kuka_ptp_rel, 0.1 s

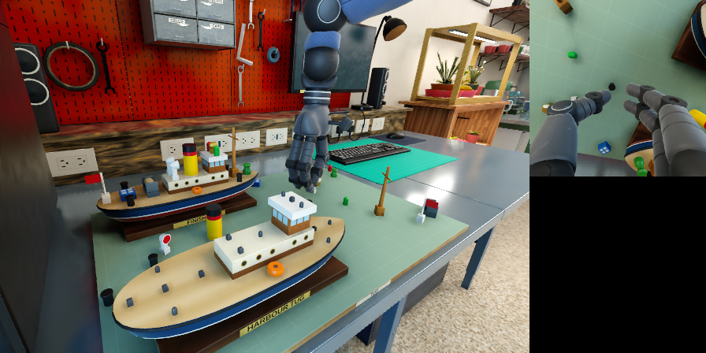R joints 111 42 -125 102 -66 15 35, 762 -296 940, -6 5 -100, -37 93 7, 22, tips 0 -23 176, 15 22 178, -15 21 178. Torso joints 717. Camera 300 76 1174, 82 -44 -36, -47 -88 3

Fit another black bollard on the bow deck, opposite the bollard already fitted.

PTP_REL {A1 -0.19, A2 -0.03, A3 -0.13, A4 -0.20, A5 0.15, A6 -0.36, A7 -0.35}
GRIP(22.0)
